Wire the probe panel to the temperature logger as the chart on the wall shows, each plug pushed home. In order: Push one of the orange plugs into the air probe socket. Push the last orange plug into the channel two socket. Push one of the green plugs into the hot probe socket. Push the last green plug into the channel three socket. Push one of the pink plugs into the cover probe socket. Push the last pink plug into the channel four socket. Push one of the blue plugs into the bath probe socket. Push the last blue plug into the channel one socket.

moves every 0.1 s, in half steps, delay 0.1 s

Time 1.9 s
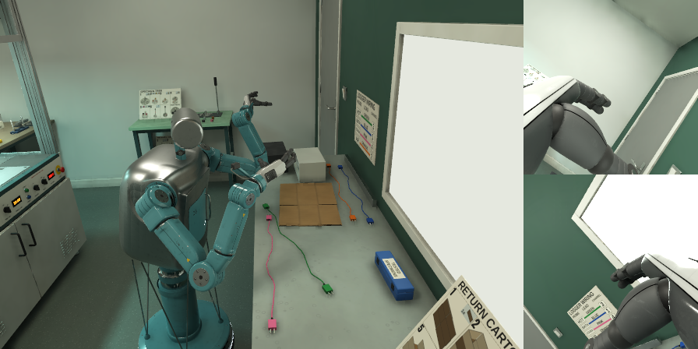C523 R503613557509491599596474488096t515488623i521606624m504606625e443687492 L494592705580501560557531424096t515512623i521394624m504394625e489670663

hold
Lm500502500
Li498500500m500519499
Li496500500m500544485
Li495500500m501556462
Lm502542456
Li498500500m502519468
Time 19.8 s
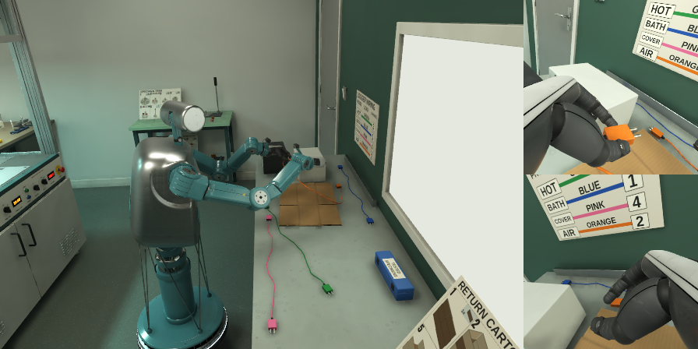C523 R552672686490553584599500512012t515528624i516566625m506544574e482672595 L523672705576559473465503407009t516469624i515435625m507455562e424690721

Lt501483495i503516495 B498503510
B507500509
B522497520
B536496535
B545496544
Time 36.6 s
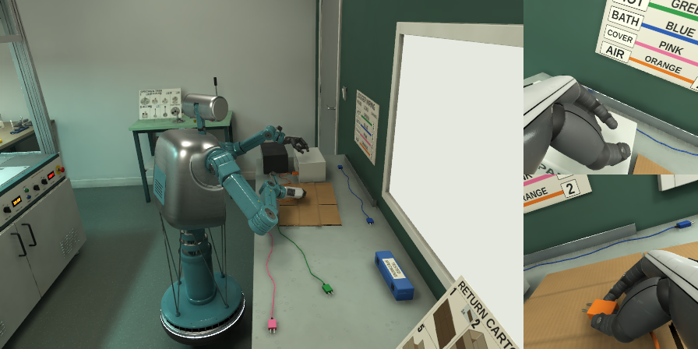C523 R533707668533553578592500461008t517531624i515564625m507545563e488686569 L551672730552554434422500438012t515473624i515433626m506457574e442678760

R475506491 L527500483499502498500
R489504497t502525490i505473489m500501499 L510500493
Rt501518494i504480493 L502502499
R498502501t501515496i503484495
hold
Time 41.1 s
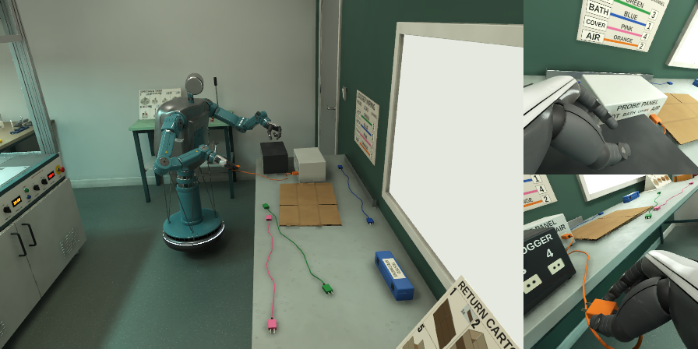C523 R447708780580554526531500405010t518529625i516564625m507545563e345686743 L509672801485553417402500517012t515473624i515433626m506457574e456676902

B498527486
B498522489
Rt501516495 B498517491
B498512493
B499507496
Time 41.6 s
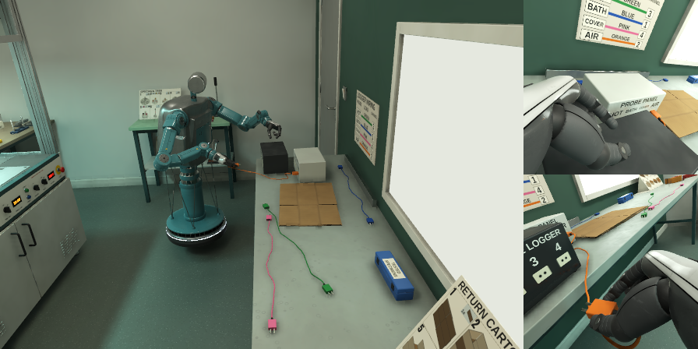C523 R445708786581554523528500404010t518529624i516564625m507545563e343686755 L508672805482553417402500521012t515473624i515433626m507457574e460676909

hold
hold
hold
hold
R504498503 L500502500
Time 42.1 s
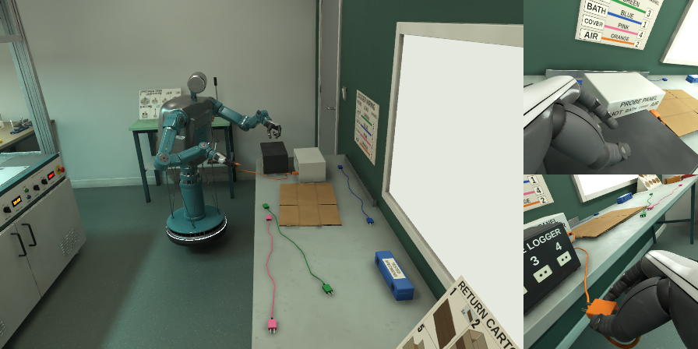C523 R445708786581554523527500404010t518529624i516564625m507545563e342686756 L508672805482553417402500521012t515473624i515433626m506457574e460676909

R518494508498502501500 L499510498
R539488518496506500500 L496518497
R562480531493510499500 L495526496
R579476537493512499500 L494528494
R586478538494512501500e614546561 L494526494
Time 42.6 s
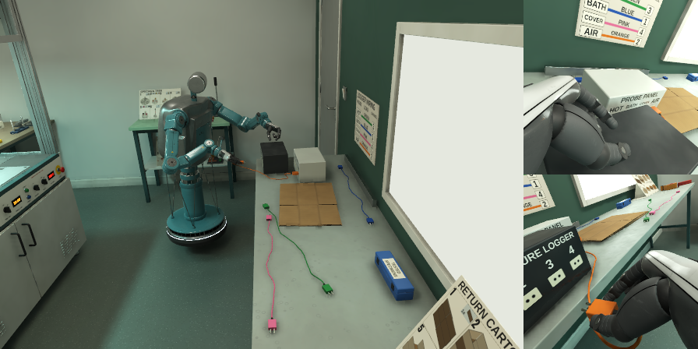C523 R458704792582555516521496402010t518529624i516564625m507545563e358698765 L507677804482553417402500521012t515473624i515433626m507457574e459679909

R586486534494510501500e606526555 L495520496
R571498523496506500500 L499512498
R550508512497504499500t500518494i502482494
R524508503t501521493i503479493
Rt500516495i502484495
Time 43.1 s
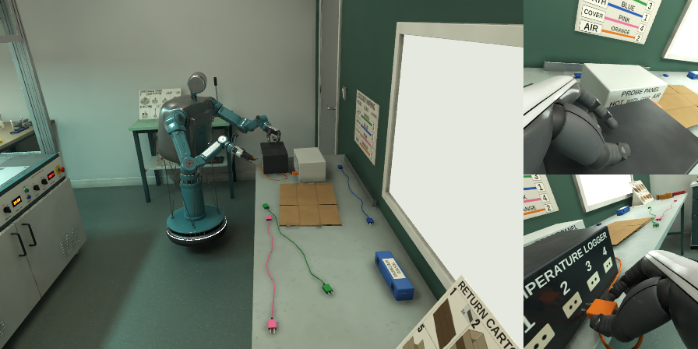C523 R474704797582556509515493401009t517530624i515564625m507545563e376703776 L507680804482553417402500521012t515473624i515433626m507457574e458680909

R502500499
hold
hold
R509500500504500498500
R516500500507500496500
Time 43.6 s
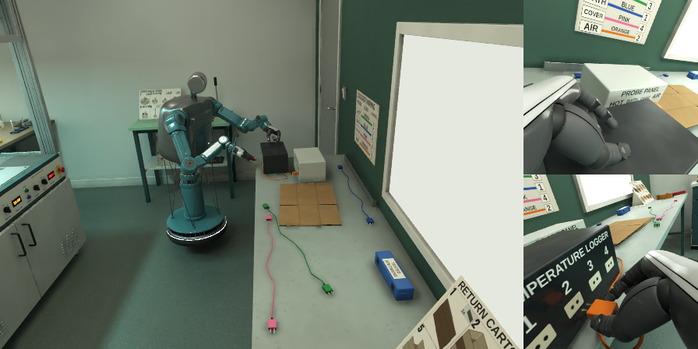C523 R475704797583555510516494401010t517530624i515564626m507545563e376703776 L507680804482553417402500521012t515473624i515433626m506457574e458680909

R513500500
hold
R500500500502500499500
hold
L500502500
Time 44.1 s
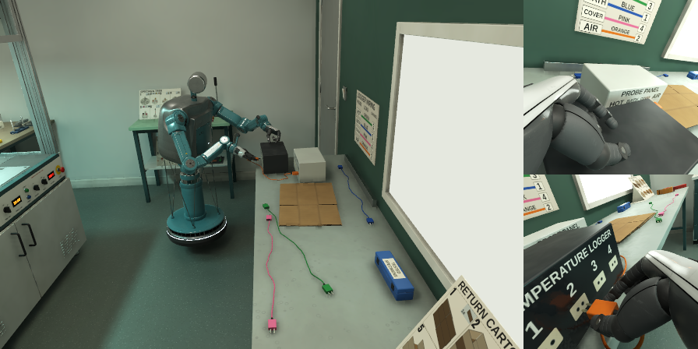C523 R477704797584554511516496401010t517530624i515564626m507545563e377703776 L507680804482553417402500521012t515473624i515433626m506457574e458680909

R502500499499500498500 L500510500
R504500500 L500518500
R505500502 L500522500
R505500502500498500500 L502520499
R507500501 L502520499500502500500
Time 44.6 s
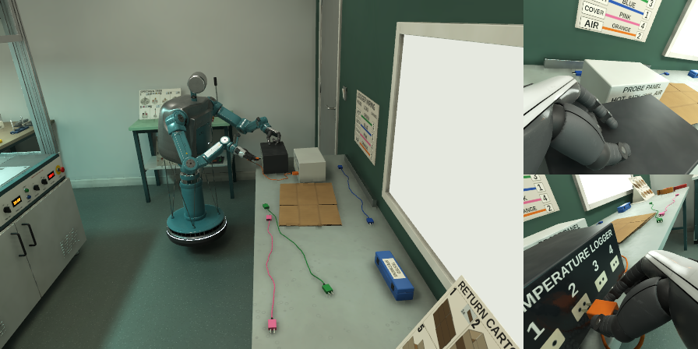C523 R478704797584553512516496401010t517530624i515564626m507545563e377703777 L507683804482553417402501521012t516473624i515434626m506457574e457682909

R509500500 L500524500
R509500500 L500524500
R509502500 Lt497500500
hold
Lt496500500
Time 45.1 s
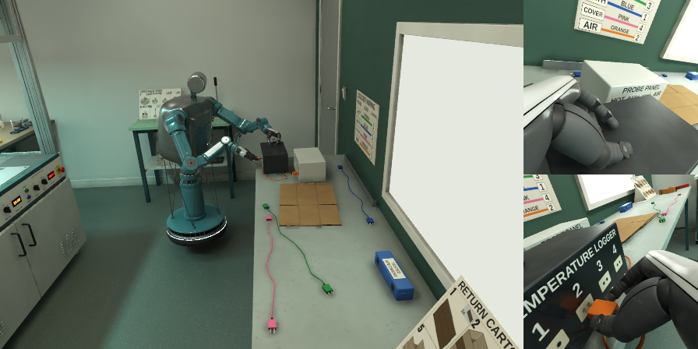C523 R479704797584553512516496401010t516530624i515564626m507545563e378703777 L507684804482552416402502522012t517473624i516434625m506457575e457682910

Rt500519494i503480493
Rt501523492i504477491 Lt495500500i498499500
Rt502527489i505472488
R507502501t503530487i506469486 Lt494500500
R512502501t502529488i505471487 Li498499500
R515502503t502529488i505469486 Lt494501500
R517502502t503532486i506466484e514494501 L501524497i498500500
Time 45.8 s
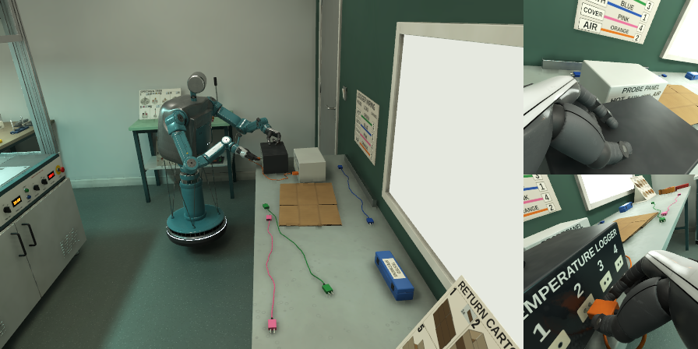C523 R480704797584553511516496401009t516531624i516564625m507545563e379703778 L507683804482552416402502522012t517472624i516433625m506457575e457682910

R519502501 Lt493501500
R522502502
R522502502
R522504502 Lt493502499
hold
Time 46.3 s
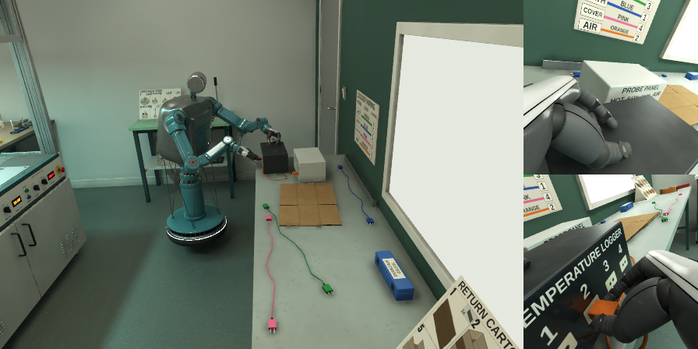C523 R482704797584553511516496401009t515531624i515564625m507545563e381702778 L507683804482552416402502522012t516472624i515433626m506457575e457682910

R512504501 Lt492502499
R505504502 Lt492502500
R498504501
R496504502
R498502501
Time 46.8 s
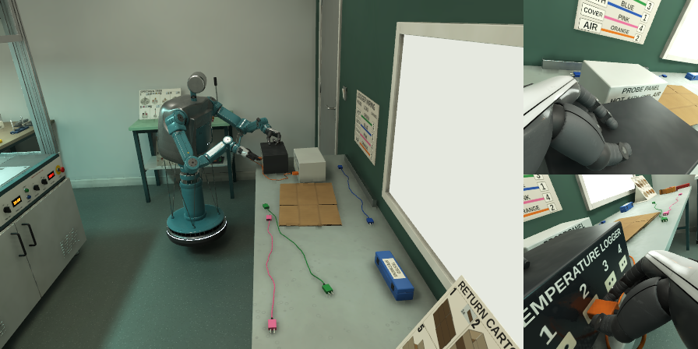C523 R482704797584553511516496401009t517531624i515564625m507545563e380702778 L507683804482552416402501522013t516473624i515434625m506457575e457682910

hold
R503502501 Lt491501500
R505502502
R505502502 Lt491501500
R505502502
hold
Li499500499
Rt502533486
Rt501525490i505474489 L502524499t490504499i499497499
R503502501t500509498i501491498 L502514499t490511499i499491500
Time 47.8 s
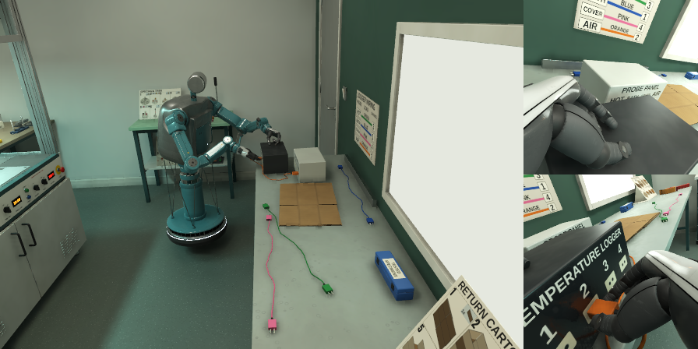C523 R482704797584553511516496401009t516531624i515564625m507545563e381702778 L507683804481552417403501522012t516472624i515434625m507457575e457682910

R500500500t500499500i500501500 L500502500t489519499i498483500
Rt500499500i500501500 L500486504t489527498i498476499
R498498501t500498500i500501500 L498472513t491525498i500484500
R488482499t500498500i500501500 L494466528504502498500t495518497i501496500
R476464497498496501500t500494500i500505500m500500502e493488479 L491468543t506500501i502504501
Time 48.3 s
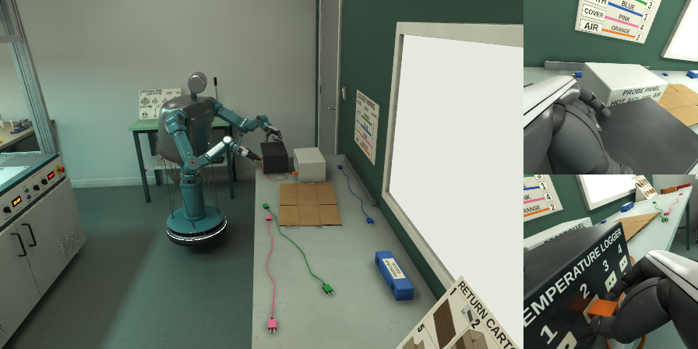C523 R481702797584553512516496401013t516528624i515567626m507545563e380702778 L506678807481554418403500522051t506500622i514411624m506457575e458681911

R468448490498488501500t500490500i501511499e485478458 L490478558504502500500t508492502
R464440483499480503500t499485500i500515499m500498507e475468445 L490488562504504500500t508490502
R474448477498472505500t499486500i500513500m500498508 L488492563504504500500t504493501
R489462474498466505500m500499507 L486494564504504500500t502497500e505500561
R497472472498462505500m499501505 L488496563506504499500
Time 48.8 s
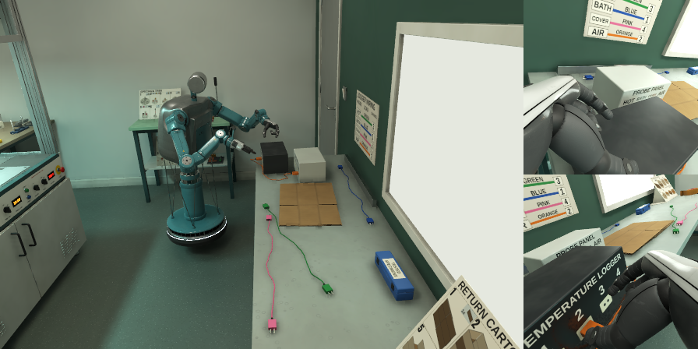C523 R474689794578556527536495407037t515511624i515583626m507543571e374693764 L503675823480557420403500524040t515491624i515416625m506457575e460682926

R497476472497462504500 L489496565506504499500
R497476472497464504500 L488494563504504500500
R498474471498464505500 L488494563504504500500
R498474471498464505500 L489494565504504498500
R497476472500462504500 L489496565504504498500
